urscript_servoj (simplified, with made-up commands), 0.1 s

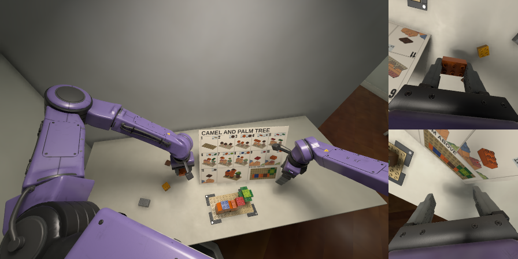R joints 100 40 50 87 82 68 -53, 540 -250 881, 0 0 -100, 97 -25 0, 80. L joints 106 46 45 121 -79 -66 123, 392 184 883, 0 0 -100, -52 85 0, 47. Torso joints 825. Base. Camera 123 28 1537, 61 23 -76, 35 -93 0
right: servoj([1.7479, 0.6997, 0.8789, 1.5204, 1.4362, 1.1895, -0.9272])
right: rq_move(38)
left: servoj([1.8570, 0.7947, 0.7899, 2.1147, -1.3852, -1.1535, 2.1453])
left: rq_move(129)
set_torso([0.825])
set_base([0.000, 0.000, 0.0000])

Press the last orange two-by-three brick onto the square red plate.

right: servoj([1.7508, 0.7016, 0.8788, 1.5231, 1.4367, 1.1917, -0.9283])
left: servoj([1.8266, 0.5687, 0.8832, 2.0676, -1.3185, -1.1583, 2.3077])
left: rq_move(155)
set_torso([0.824])
set_base([0.000, 0.000, -0.0002])
